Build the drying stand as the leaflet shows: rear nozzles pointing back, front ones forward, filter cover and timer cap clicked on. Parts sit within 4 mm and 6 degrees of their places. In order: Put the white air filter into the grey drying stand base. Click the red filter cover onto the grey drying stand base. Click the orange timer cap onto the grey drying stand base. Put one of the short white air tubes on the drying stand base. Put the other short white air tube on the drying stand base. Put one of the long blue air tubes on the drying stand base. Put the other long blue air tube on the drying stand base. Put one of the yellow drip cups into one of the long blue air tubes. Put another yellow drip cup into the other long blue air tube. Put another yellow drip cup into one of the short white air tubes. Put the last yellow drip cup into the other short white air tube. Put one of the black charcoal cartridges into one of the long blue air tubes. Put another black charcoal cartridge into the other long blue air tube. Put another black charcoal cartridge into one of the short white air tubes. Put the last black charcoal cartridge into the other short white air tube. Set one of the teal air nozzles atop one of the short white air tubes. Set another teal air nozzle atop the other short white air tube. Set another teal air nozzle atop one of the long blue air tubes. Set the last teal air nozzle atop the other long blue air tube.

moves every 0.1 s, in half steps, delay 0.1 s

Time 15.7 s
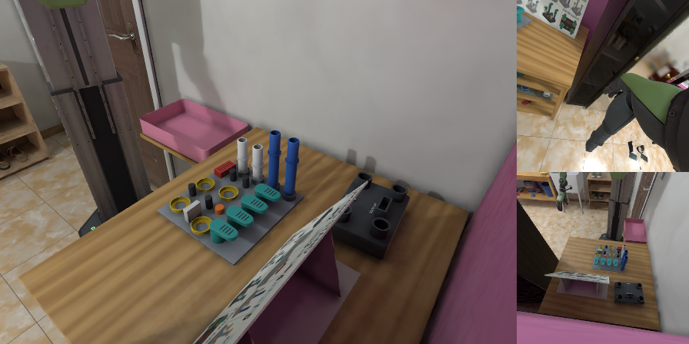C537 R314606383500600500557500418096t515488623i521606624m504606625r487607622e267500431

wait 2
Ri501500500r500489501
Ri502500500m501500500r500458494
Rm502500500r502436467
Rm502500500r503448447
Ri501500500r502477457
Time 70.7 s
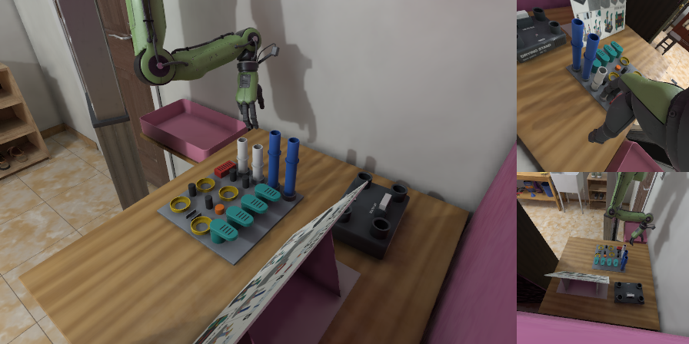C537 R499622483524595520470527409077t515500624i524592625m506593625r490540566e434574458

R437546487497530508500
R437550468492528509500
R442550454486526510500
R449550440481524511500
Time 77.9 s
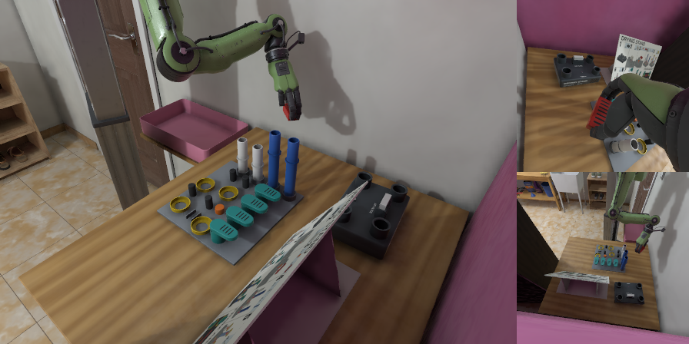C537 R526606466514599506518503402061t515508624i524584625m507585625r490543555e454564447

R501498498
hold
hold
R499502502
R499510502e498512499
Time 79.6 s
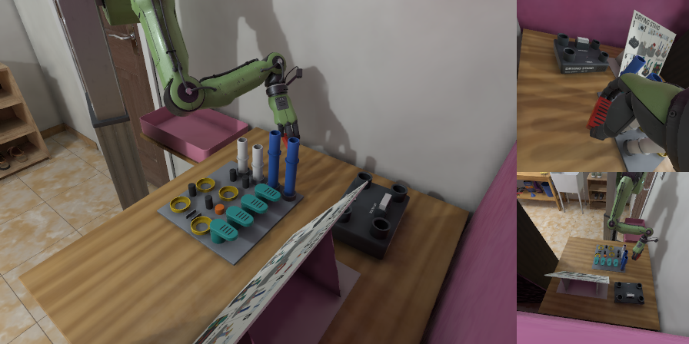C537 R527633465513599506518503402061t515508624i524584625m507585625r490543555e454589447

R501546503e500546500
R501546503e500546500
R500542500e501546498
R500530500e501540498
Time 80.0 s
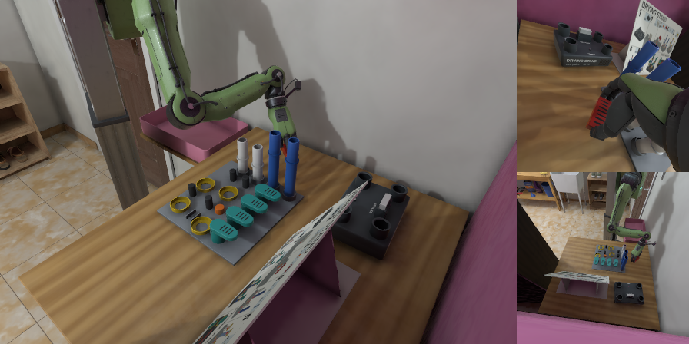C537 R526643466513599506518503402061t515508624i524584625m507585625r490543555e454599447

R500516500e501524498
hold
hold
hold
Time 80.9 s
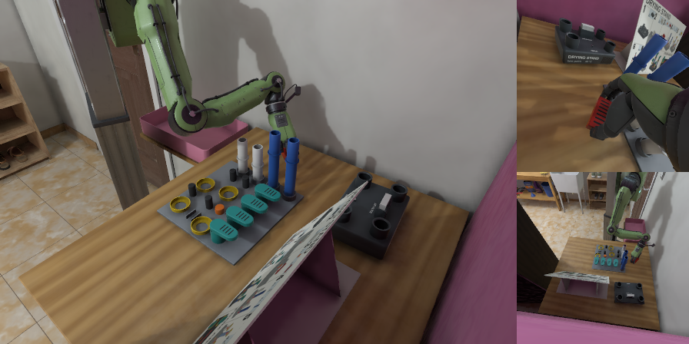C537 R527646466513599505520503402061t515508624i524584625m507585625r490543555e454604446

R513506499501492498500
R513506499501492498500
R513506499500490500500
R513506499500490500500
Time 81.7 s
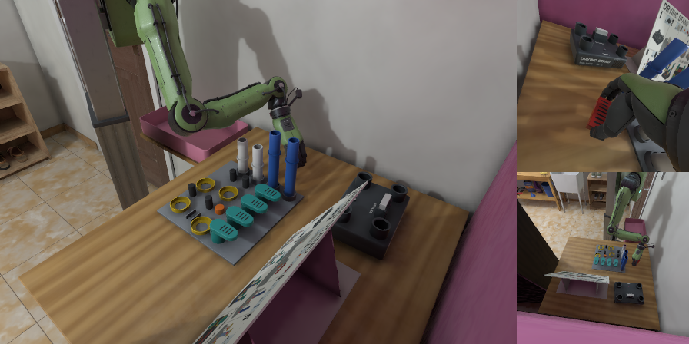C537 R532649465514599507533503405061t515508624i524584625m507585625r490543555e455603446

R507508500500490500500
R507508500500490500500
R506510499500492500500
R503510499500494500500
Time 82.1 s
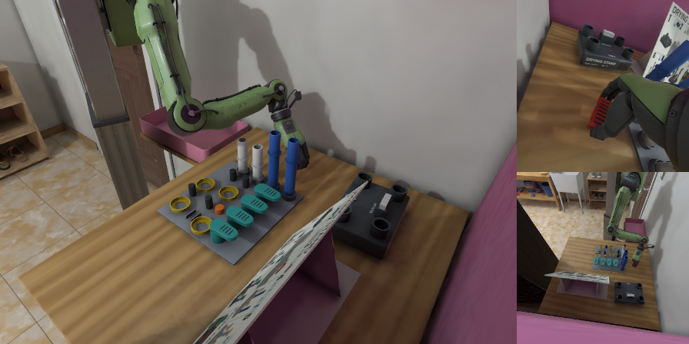C537 R534650465513599508539502408061t515508624i524584625m507585625r490543555e454603445

R501510498
R500506500501496498500
R502504501
R502504501
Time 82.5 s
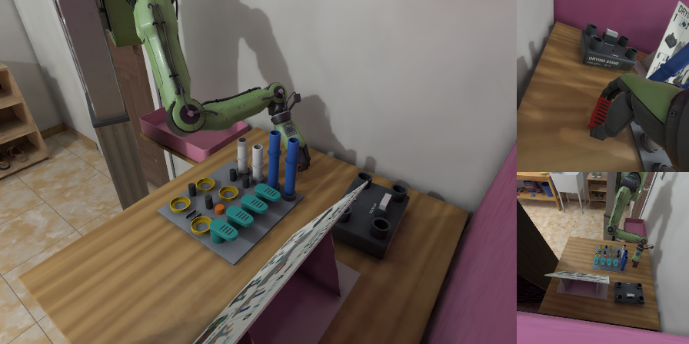C537 R534652465513599509542502409061t515508624i524584625m507585625r490543555e453603445

hold
hold
hold
R500508500501500503500
R498518499
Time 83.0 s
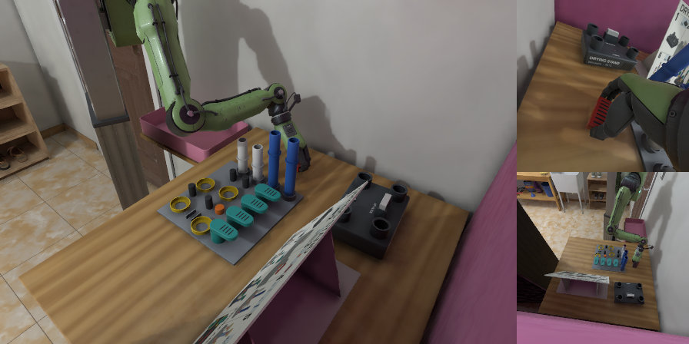C537 R534653465513599509542503409061t515508624i524584625m507585625r490543555e453603445

R499524497
R498526499502500501500
R500520500502500501500
R502512501502500501500
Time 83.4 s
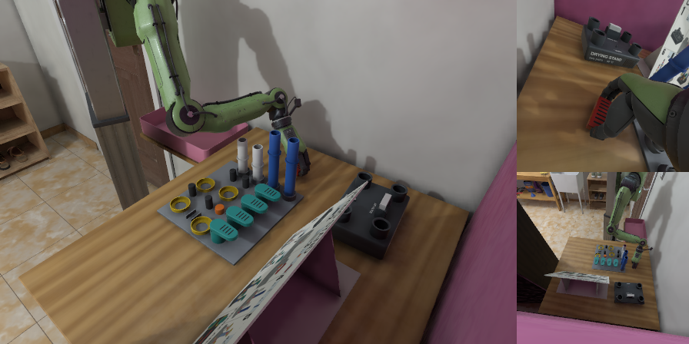C537 R534657465512599510542504409061t515508624i524584625m507585625r490543555e453604446

R500506500
hold
R500502500
hold
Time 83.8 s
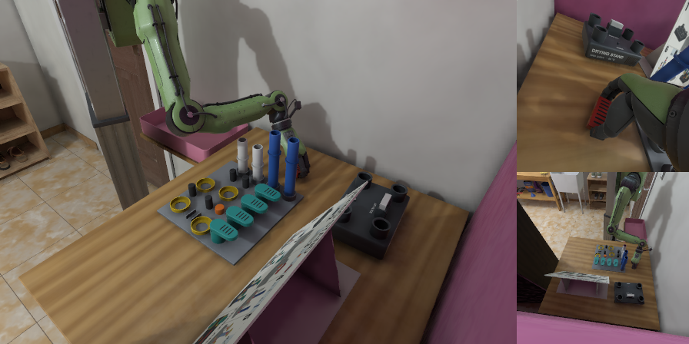C537 R534658465511599511542505410061t515508624i524584625m507584625r490543555e453604446

Rt502522498i499489499m499490498
Rt501507500i500496500m500497500
Rt500499500i500501500m500501500
Rt500498500i500502500m500502500
Rt500497500i500503500m500503500
Rt500497500i500504500m500504500
Rt500494500i500507500m500507500r500498505
Rt500496500m500505500r500497506
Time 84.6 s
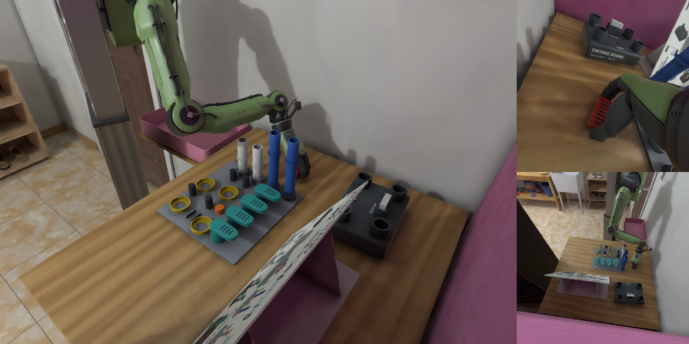C537 R534659465511599511542505409069t516504624i524588625m507588625r490543555e453604447

Rr500497507
Rt499500500r500500506
R500498500
R499484502498500499500r500501503
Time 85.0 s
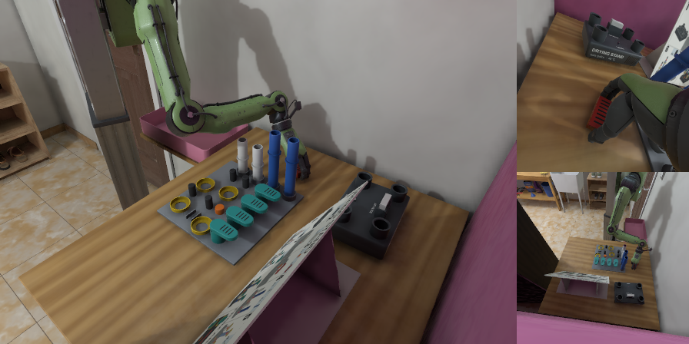C537 R534659465511599511542505409078t515500624i524593625m507593625r490540563e453604447

R499468502497500498500i499500500
R500454500494500498500
R502446497492500497500t500504500i500496500m500496500
R508446491491492496500t500512500i500488500m500488500
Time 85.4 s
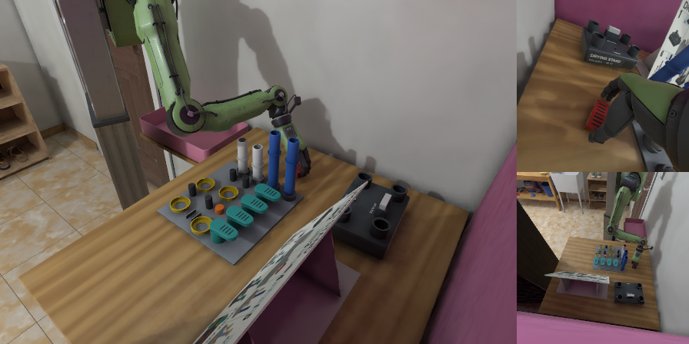C537 R534653465512599509542503409078t515500624i524593625m507593625r490541566e453603445

R513454487488484497500m500488500
R516462487487476498500t500511500i500489500m500488500
R518466488485472497500t500509500i500495500m500495500
R517468492486470496500t500503500i500495500m500495500
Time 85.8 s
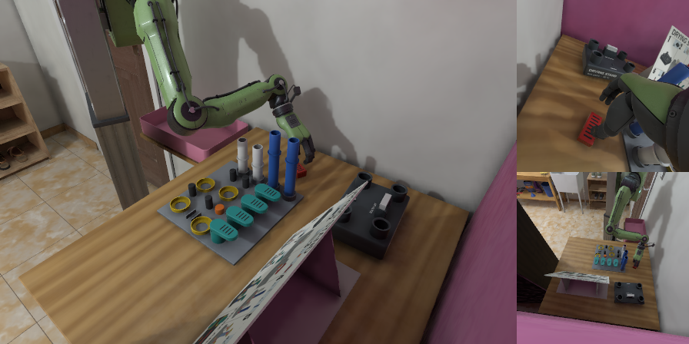C537 R536644463514599502551495414054t515512624i524581625m507580625r490541566e456599440

R517472497488468497500t500503500i500497500m500498500
R515478503488468497500m500498500
R513480506487466498500t501510498i500494499m500494498r500500498
R508484510488466499500t500503500i500498500m500498500r500499500
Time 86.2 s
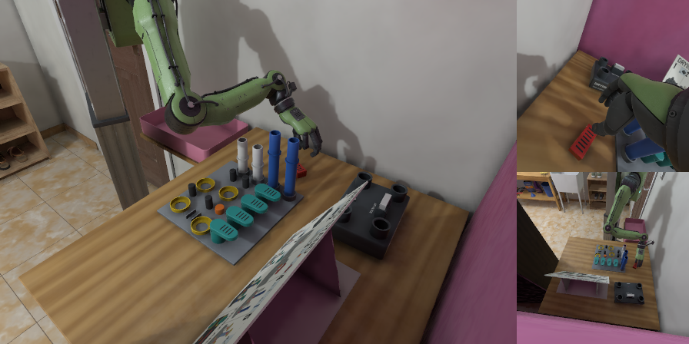C537 R540638462517599496568486428045t515517625i524576626m507576625r490541566e456594435

R508486513488466499500t500499500i500501500m500501500
R506490513489466498500r500500501
R503492517489466498500
R502494518488466499500
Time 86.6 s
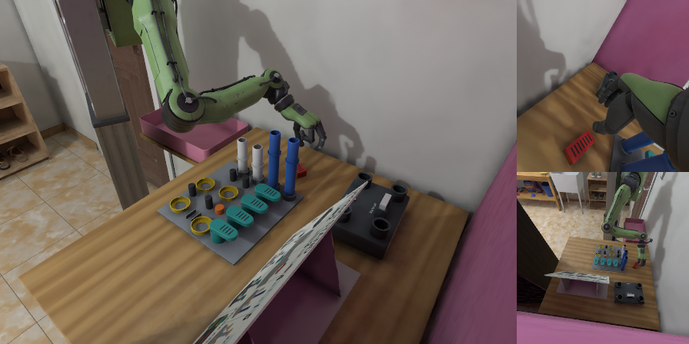C537 R542635464519598492583480449041t515519624i524575625m507575625r490540566e456590431

R500496519488466499500
R497500519488466499500
R494504520488466499500
R492506519488466499500
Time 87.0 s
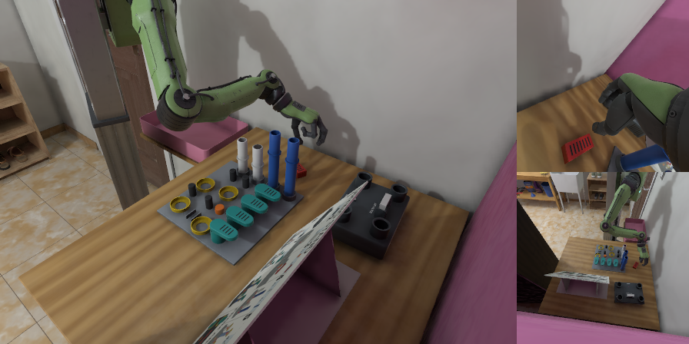C537 R542634467521597489593476472043t515518624i524576625m507576625r490540566e455587427

R491510518488466499500
R490514515487468501500
R488516511487468501500
R486520507487468501500
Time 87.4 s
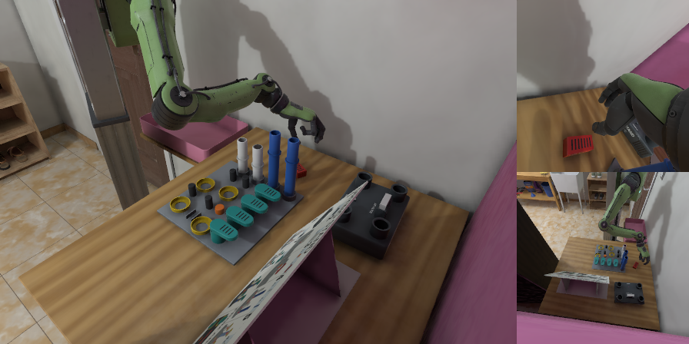C537 R541636470524596486597475498043t515518624i524576625m507576625r490540566e453585425

R483524503486468503500
R483528501486470503500
R483530496486472503500
R484536487483474503500
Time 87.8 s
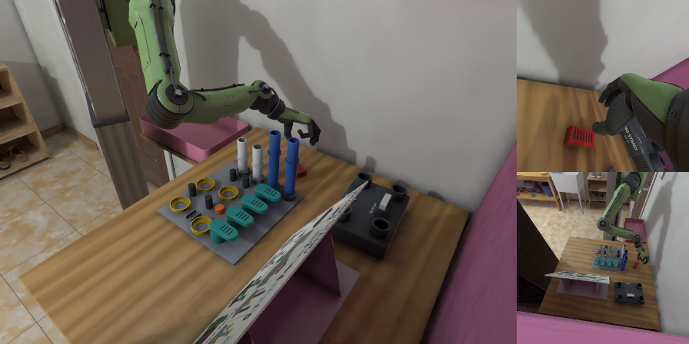C537 R538640471526595482595478522043t515518624i524576625m507576625r490540566e450583423

R483540482483476503500
R486538481488482504500
R491532482491488503500
R496524488
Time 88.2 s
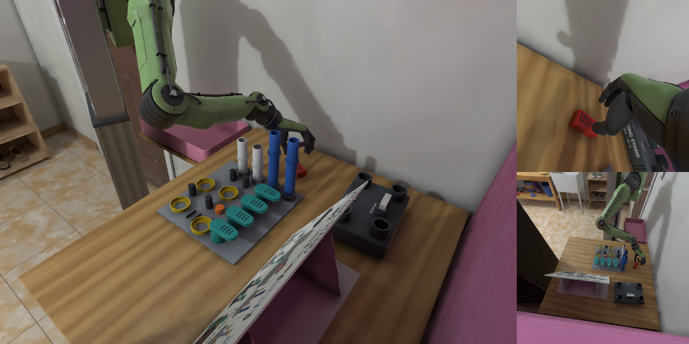C537 R535648468528593476590483540043t515518624i524576625m507576625r490540566e447583422

R496516495497498501500
R498508499
hold
hold
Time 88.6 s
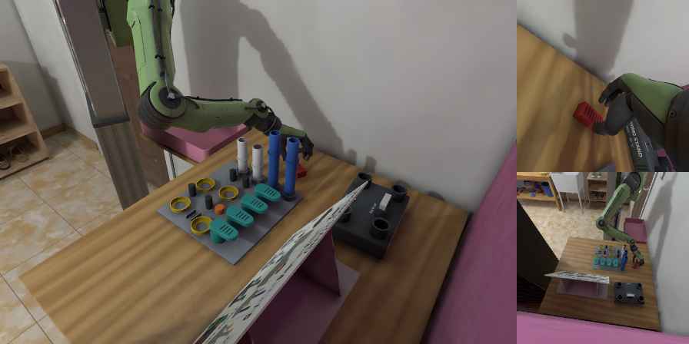C537 R534652466528593474589485543043t515518624i524576625m507576625r490540566e446584423

hold
hold
hold
R499498502500500500500
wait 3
R501512498
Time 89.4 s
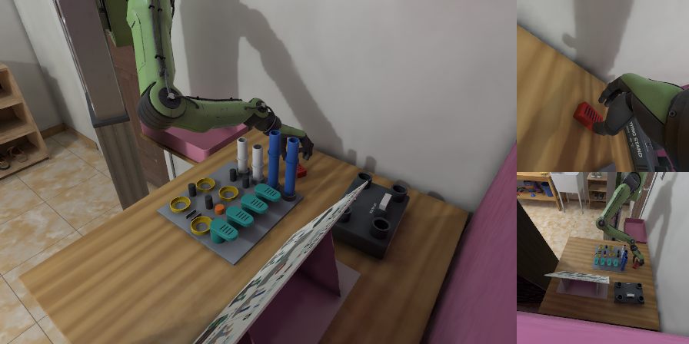C537 R534651466528593474589485542043t515518624i524576625m507576625r490540566e446584423

R501522498
R501530498
R500530500
R500526500500498500500
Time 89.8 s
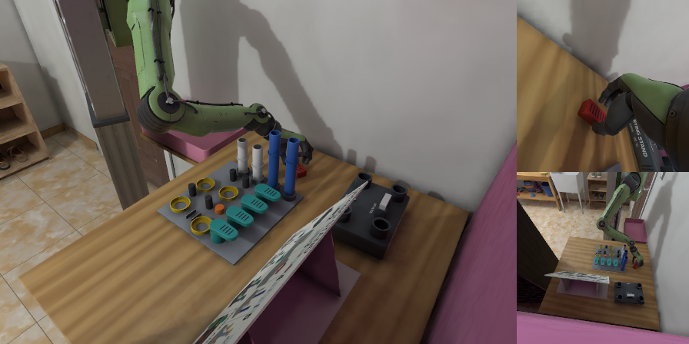C537 R534656466527593474589485543043t515518624i524576625m507576625r490540566e444588425

R500520500
R500510500500500500500
hold
hold
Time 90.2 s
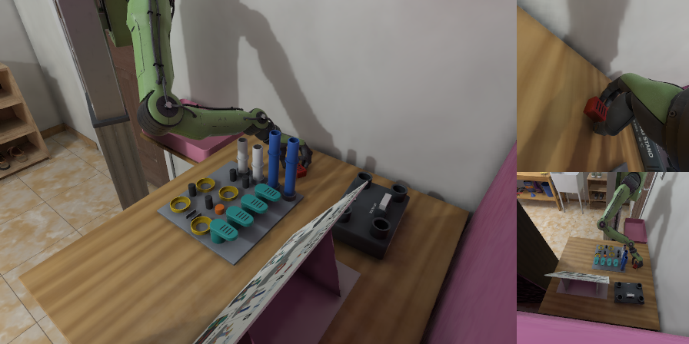C537 R534659466527593475589486543042t514518624i524576625m507576625r490540566e443591428

Rt502504500i500496500m500496500
Rt501505500i500495500m500495500
Ri500495500
Rt501504500i500495500m500495500
Rt501504500i500495500m500495500
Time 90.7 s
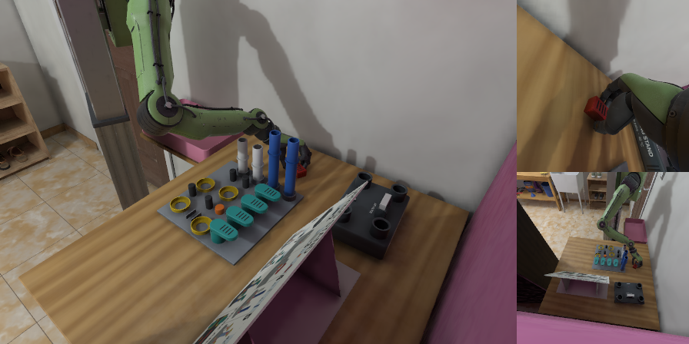C537 R534659466527593474589486543035t514521624i524571625m507571625r490540566e443591428

Ri500495500m500495500
Rt501499500i500495500m499500500
Rt502505499i500498499m500498499
Rt503515497i499494498m500493497r500500498
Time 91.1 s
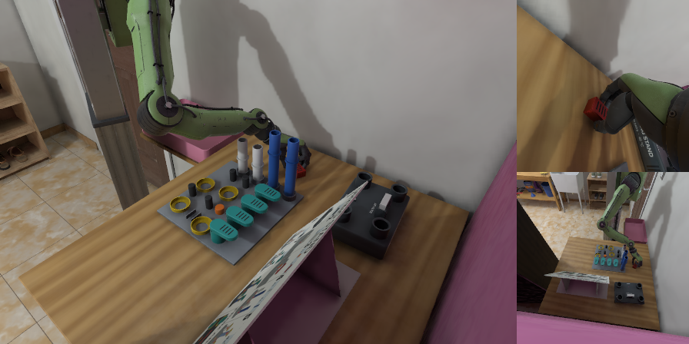C537 R534659466527593475589486543031t514521624i524567626m506568626r490540566e443591428

Rt503525493i498490497m500489496r500500497
Rt503526493i498489497m499488496
R502492501t503522494m499490496r500500497
R502482501t502517496i499491498m499491497r500500497
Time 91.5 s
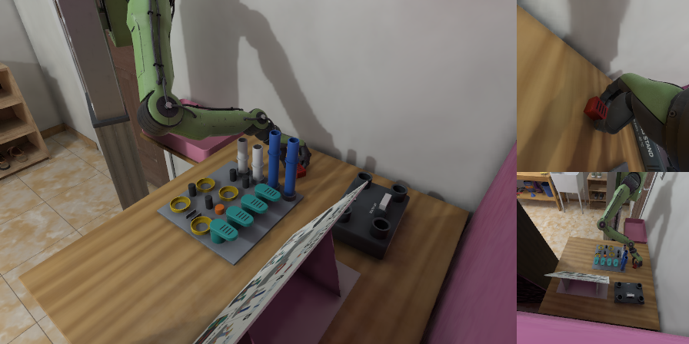C537 R534659466527593475589486543028t514524624i523567625m506567625r490540563e443591428

R502470501
R500466500r500500497
R500470500500500500500
R500480500r500501497
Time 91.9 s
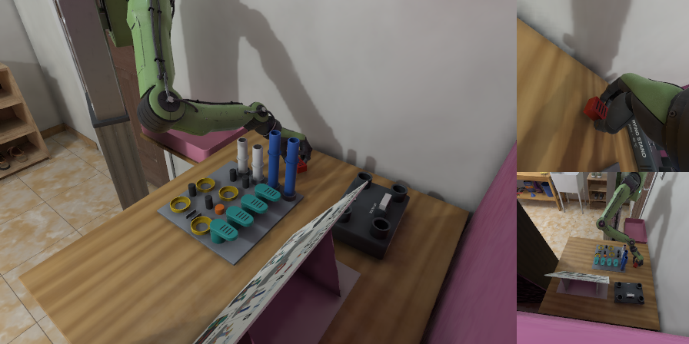C537 R534653466528593474589485543028t514524624i523567625m506567625r490540560e445587424

R500490500500500500500
R500496500
Rm500492498r500501498
hold
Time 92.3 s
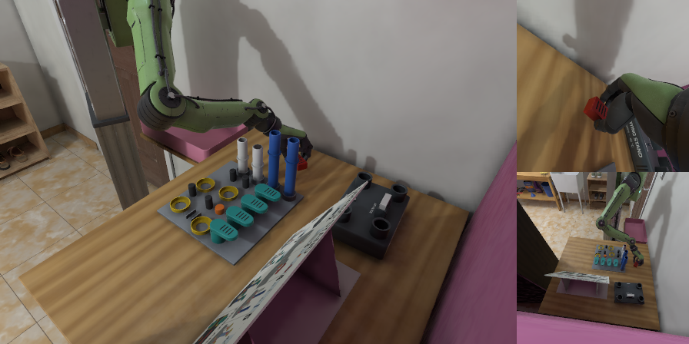C537 R534651466528593475589485543028t514524624i523567625m506567625r490541557e446584423

hold
R499496502
R502490501500502500500
R503484502500504500500
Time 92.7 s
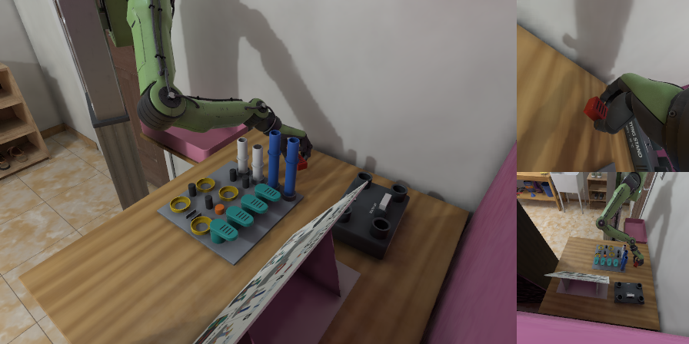C537 R534651466528593474589485543028t514524624i523567625m506567625r490542556e446584422

R506482502500506500500
R507480500498508499500
R512480501498508499500
R513480502497510498500
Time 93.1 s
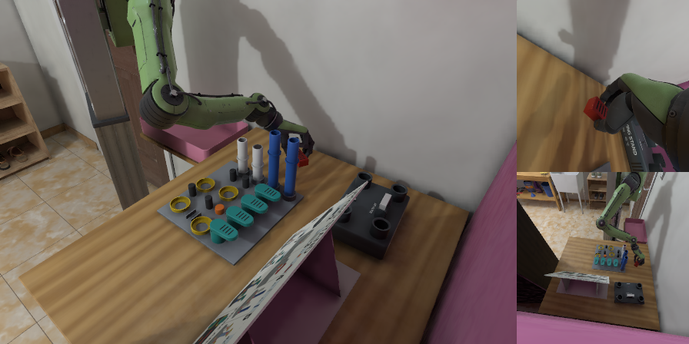C537 R535647466527592473591485539028t514524624i523567625m506567625r490542556e448582422

R516478501497510498500
R518478502497510498500
R521476502498510496500
R523476498498512496500
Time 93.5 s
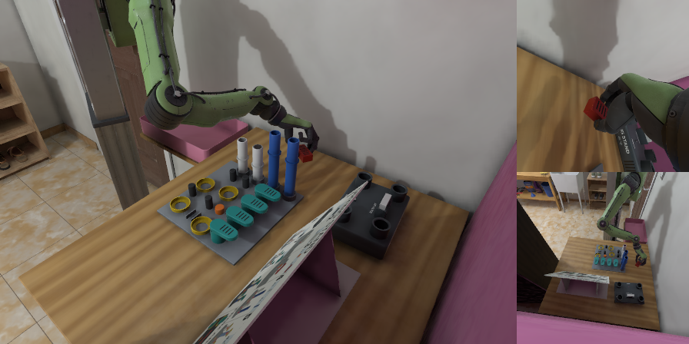C537 R539643466527591469593484532028t514524624i523567625m506567625r490542556e450584423

R525474495498512496500
R526474493498512496500
R527474492496512495500t500517496r500501500
R529472488496514495500
